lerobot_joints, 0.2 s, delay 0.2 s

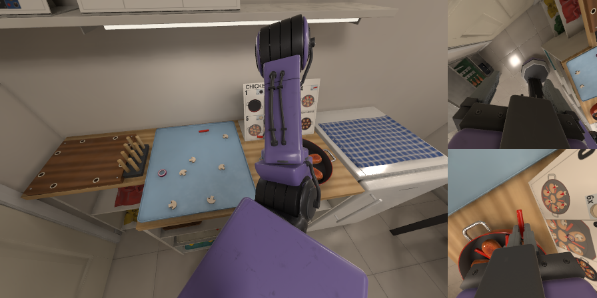R joints 150 28 -69 105 55 -57 -113, 242 -635 88, 16 9 -98, 47 -88 0, 11. L joints 151 44 50 78 -2 -135 75, 492 320 405, 0 0 -100, 0 -100 0, 94. Torso joints 748. Base. Head -54 49. Camera 96 -64 612, 39 -54 -75, -81 -58 0
{"right_j1.pos": 150.0, "right_j2.pos": 27.6, "right_j3.pos": -68.7, "right_j4.pos": 104.7, "right_j5.pos": 55.1, "right_j6.pos": -57.0, "right_j7.pos": -112.7, "right_grip.pos": 11, "left_j1.pos": 151.3, "left_j2.pos": 43.6, "left_j3.pos": 49.9, "left_j4.pos": 77.9, "left_j5.pos": -1.6, "left_j6.pos": -135.2, "left_j7.pos": 75.0, "left_grip.pos": 100, "t1.pos": 748.1, "forward.pos": 0.0, "left.pos": 0.0, "turn_left.pos": 0.0, "pan.pos": -54.3, "tilt.pos": 48.7}

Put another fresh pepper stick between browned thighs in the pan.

{"right_j1.pos": 154.7, "right_j2.pos": 38.5, "right_j3.pos": -81.3, "right_j4.pos": 94.9, "right_j5.pos": 50.9, "right_j6.pos": -66.0, "right_j7.pos": -137.1, "right_grip.pos": 8, "left_j1.pos": 151.2, "left_j2.pos": 43.5, "left_j3.pos": 49.9, "left_j4.pos": 77.9, "left_j5.pos": -1.6, "left_j6.pos": -135.2, "left_j7.pos": 75.0, "left_grip.pos": 100, "t1.pos": 748.0, "forward.pos": 0.0, "left.pos": 0.0, "turn_left.pos": 0.0, "pan.pos": -54.3, "tilt.pos": 48.7}
